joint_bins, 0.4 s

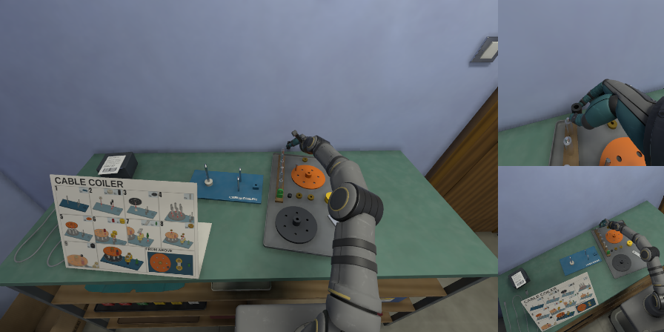R joints 23 65 30 48 -1 17 30, 774 -39 118, 43 60 -67, 81 -58 0, 4, tips 13 28 104, 13 52 105, 5 37 55. Torso joints 516. Base. Camera 24 157 675, 74 -1 -68, -2 -100 0

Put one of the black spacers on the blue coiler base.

145 101 163 189 113 116 123 0 128 128 128 128 128 128 128 128 127 128 128 128 128
